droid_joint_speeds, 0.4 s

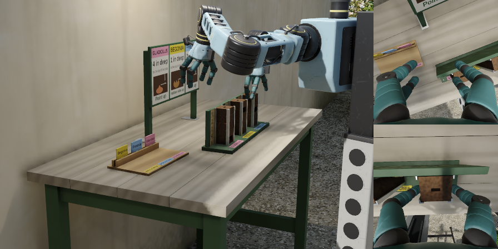R joints 85 18 -87 105 -97 93 -25, 395 9 138, 4 -1 -100, 37 -93 2, 51, tips 18 -33 131, 19 34 131, -19 92 115, -19 -92 115. L joints 109 104 -89 136 -87 94 -57, 351 371 239, 26 0 -97, 0 -100 0, 70, tips 18 43 131, 19 -43 131, -19 -43 131, -19 43 131. Torso joints 703. Base. Camera -868 1554 498, 71 -66 -24, -68 -73 0

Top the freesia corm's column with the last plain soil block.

[0.00, 0.00, 0.00, 0.00, 0.00, 0.00, 0.00, 0.31, 0.000, -0.068, 0.000, 0.000, 0.067, 0.004, 0.000, 0.000, 0.000, 0.000, 0.000, 0.000, 0.00, 0.00, 0.00, 0.00, 0.00, 0.00, 0.00, 0.38, 0.000, 0.000, 0.000, 0.000, 0.000, 0.000, 0.000, 0.000, 0.000, 0.000, 0.000, 0.000, 0.000, 0.000, 0.000, 0.000]
